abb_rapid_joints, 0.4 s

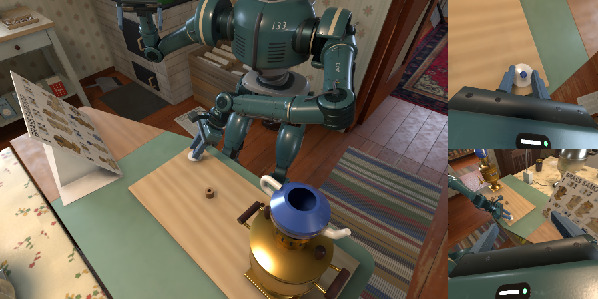R joints 10 58 64 133 -67 103 -3, 286 -346 362, 72 52 -46, 63 -77 13, 110. L joints 84 16 -102 107 -130 56 57, 443 -85 44, 40 -43 -81, -73 -68 0, 34. Torso joints 316. Base. Camera 930 323 672, -60 -36 -71, -47 88 -4
T_ROB_R: MoveAbsJ [10.3,58.1,64.1,132.5,-67.3,102.7,-2.6], vmax, fine, tool0;
T_ROB_R: g_MoveTo 110.0;
T_ROB_L: MoveAbsJ [84.0,16.5,-102.0,107.0,-129.9,55.6,57.5], vmax, fine, tool0;
T_ROB_L: g_MoveTo 33.8;
Set_torso [315.7];
Set_base [0.0,0.0,0.0];

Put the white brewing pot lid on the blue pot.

T_ROB_L: MoveAbsJ [84.1,16.5,-102.0,107.1,-129.8,55.6,57.4], vmax, fine, tool0;
T_ROB_L: g_MoveTo 7.7;
